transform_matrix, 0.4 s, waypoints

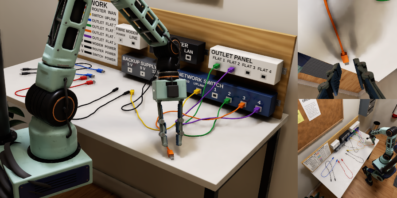R 363 -115 854, -15 -39 -91, 93 -37 0, 32. Base. Camera -345 -1007 1492, 52 75 -41, 83 -55 4
matrix: 0.339 0.928 -0.154 0.363 0.843 -0.373 -0.387 -0.115 -0.417 0.001 -0.909 0.854; gripper: 0.032
base: 0.000 0.000 0.000

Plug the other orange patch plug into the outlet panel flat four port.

matrix: 0.344 0.926 -0.156 0.361 0.841 -0.378 -0.386 -0.113 -0.416 0.001 -0.909 0.824
